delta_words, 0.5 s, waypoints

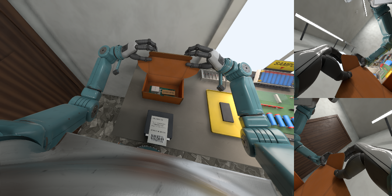R 182 286 365, -86 33 39, -40 -91 -10, 45, tips 16 18 124, 21 79 125, 4 77 125. L 21 288 399, 94 33 3, -33 91 25, 45, tips 17 -18 124, 21 -79 126, 4 -78 125. Base. Camera 1304, 0 86 51, 100 0 0

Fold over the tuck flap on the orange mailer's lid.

R left 2 down 20 near 13 tipaway 9 tipright 3 open 2t495496500i501497500 L left 3 down 20 near 13 tipaway 9 open 2t493504500i501504499m500499500
